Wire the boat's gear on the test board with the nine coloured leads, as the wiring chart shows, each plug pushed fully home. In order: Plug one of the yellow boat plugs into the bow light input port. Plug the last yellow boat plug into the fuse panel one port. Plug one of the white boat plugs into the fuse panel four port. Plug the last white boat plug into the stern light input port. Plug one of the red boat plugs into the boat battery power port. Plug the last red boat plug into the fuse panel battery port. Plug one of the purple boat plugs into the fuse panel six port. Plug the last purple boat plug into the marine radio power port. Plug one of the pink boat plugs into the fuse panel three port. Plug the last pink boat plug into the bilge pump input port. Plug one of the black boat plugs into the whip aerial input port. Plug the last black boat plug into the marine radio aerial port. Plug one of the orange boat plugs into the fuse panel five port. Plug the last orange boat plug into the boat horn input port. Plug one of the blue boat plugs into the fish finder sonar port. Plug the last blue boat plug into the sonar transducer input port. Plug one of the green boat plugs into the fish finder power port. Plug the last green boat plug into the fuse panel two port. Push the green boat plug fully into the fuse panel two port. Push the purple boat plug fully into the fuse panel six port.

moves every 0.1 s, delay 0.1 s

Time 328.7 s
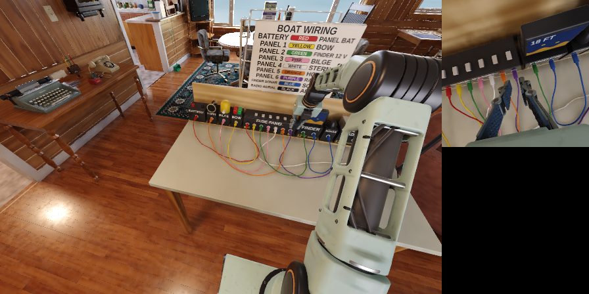C546 R592623412509593536597500475022e564527308

hold
R500501500
hold
R500499499500500500540
R498492494500500500540
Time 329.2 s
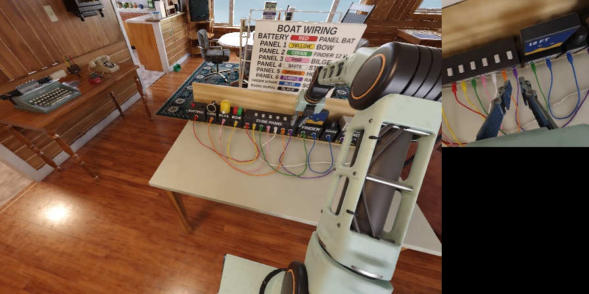C546 R592621411509593536597500475022e563525307

R496483486500500500540
R494475475500500500540
R491475465500500500540
R490478460500500500540
R490482459499500500540
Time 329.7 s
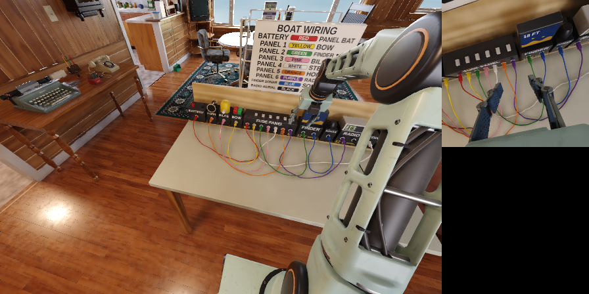C546 R588610397509592537597500476081e559514292

R491488466499500500540
R493494474499500501540
R496498486499500501528
R499500496
hold
